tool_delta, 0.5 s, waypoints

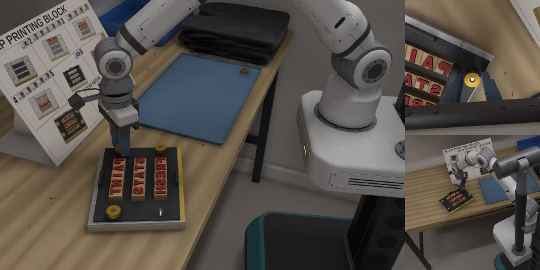R -161 611 783, 0 100 0, -57 0 82, 34. Camera 655, 3 59 81, 100 -5 0

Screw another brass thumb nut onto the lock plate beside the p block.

R500500500500501381500
